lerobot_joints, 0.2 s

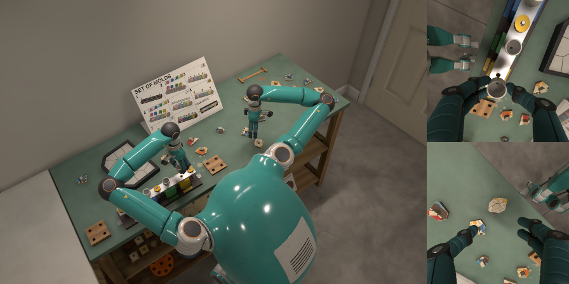R joints -38 92 86 134 -69 99 100, 287 -391 108, 0 -1 -100, -51 86 0, 67, tips 0 -43 145, 12 42 147, -12 42 147. L joints 130 47 -67 112 -70 98 102, 389 10 145, 0 1 -100, 100 9 0, 24, tips 0 21 145, 12 -20 146, -12 -20 146. Torso joints 353. Base. Camera -374 516 1354, 47 -45 -76, -75 -66 -7
{"right_j1.pos": -37.7, "right_j2.pos": 91.5, "right_j3.pos": 86.3, "right_j4.pos": 133.9, "right_j5.pos": -68.9, "right_j6.pos": 99.3, "right_j7.pos": 100.5, "right_grip.pos": 53, "right_thumb_x.pos": 0.0, "right_thumb_y.pos": -42.8, "right_thumb_z.pos": 145.3, "right_index_x.pos": 11.5, "right_index_y.pos": 41.8, "right_index_z.pos": 146.6, "right_middle_x.pos": -11.5, "right_middle_y.pos": 41.7, "right_middle_z.pos": 146.6, "left_j1.pos": 129.9, "left_j2.pos": 46.7, "left_j3.pos": -66.5, "left_j4.pos": 112.1, "left_j5.pos": -70.2, "left_j6.pos": 97.6, "left_j7.pos": 102.2, "left_grip.pos": 19, "left_thumb_x.pos": 0.0, "left_thumb_y.pos": 20.9, "left_thumb_z.pos": 145.0, "left_index_x.pos": 11.5, "left_index_y.pos": -19.9, "left_index_z.pos": 146.3, "left_middle_x.pos": -11.5, "left_middle_y.pos": -20.5, "left_middle_z.pos": 146.3, "t1.pos": 353.3, "forward.pos": 0.0, "left.pos": 0.0, "turn_left.pos": 0.0}

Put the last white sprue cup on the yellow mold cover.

{"right_j1.pos": -37.7, "right_j2.pos": 91.4, "right_j3.pos": 86.3, "right_j4.pos": 133.9, "right_j5.pos": -68.9, "right_j6.pos": 99.2, "right_j7.pos": 100.4, "right_grip.pos": 54, "right_thumb_x.pos": 0.0, "right_thumb_y.pos": -43.1, "right_thumb_z.pos": 145.3, "right_index_x.pos": 11.5, "right_index_y.pos": 42.1, "right_index_z.pos": 146.6, "right_middle_x.pos": -11.5, "right_middle_y.pos": 42.1, "right_middle_z.pos": 146.6, "left_j1.pos": 128.1, "left_j2.pos": 46.3, "left_j3.pos": -67.5, "left_j4.pos": 113.3, "left_j5.pos": -72.3, "left_j6.pos": 96.0, "left_j7.pos": 102.8, "left_grip.pos": 7, "left_thumb_x.pos": 0.0, "left_thumb_y.pos": 12.1, "left_thumb_z.pos": 142.1, "left_index_x.pos": 11.5, "left_index_y.pos": -12.9, "left_index_z.pos": 144.4, "left_middle_x.pos": -11.5, "left_middle_y.pos": -13.6, "left_middle_z.pos": 144.3, "t1.pos": 353.3, "forward.pos": 0.1, "left.pos": 0.1, "turn_left.pos": 0.0}
